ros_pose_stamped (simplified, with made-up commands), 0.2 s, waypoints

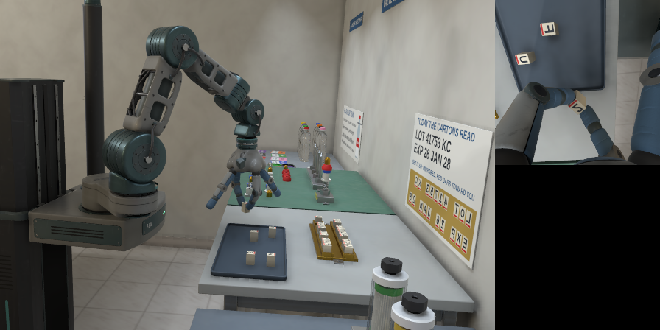R 401 151 82, 2 2 -100, -69 72 0, 17, tips 0 -18 158, 118 0 143, 0 18 158, -118 0 144. Base. Camera 570 -1082 437, -13 97 -19, 99 14 5
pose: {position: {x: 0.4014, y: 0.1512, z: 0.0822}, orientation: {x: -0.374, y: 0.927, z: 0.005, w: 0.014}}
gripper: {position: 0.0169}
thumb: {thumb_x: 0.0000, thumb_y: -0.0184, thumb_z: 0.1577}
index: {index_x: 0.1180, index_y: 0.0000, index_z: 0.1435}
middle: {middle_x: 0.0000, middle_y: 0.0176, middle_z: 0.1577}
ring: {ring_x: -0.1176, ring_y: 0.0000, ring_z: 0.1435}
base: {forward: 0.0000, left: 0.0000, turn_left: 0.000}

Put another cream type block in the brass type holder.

pose: {position: {x: 0.4407, y: 0.1606, z: 0.0821}, orientation: {x: -0.179, y: 0.984, z: 0.002, w: 0.015}}
gripper: {position: 0.0024}
thumb: {thumb_x: 0.0000, thumb_y: -0.0164, thumb_z: 0.1568}
index: {index_x: 0.1173, index_y: 0.0000, index_z: 0.1441}
middle: {middle_x: 0.0000, middle_y: 0.0148, middle_z: 0.1570}
ring: {ring_x: -0.1166, ring_y: 0.0000, ring_z: 0.1437}
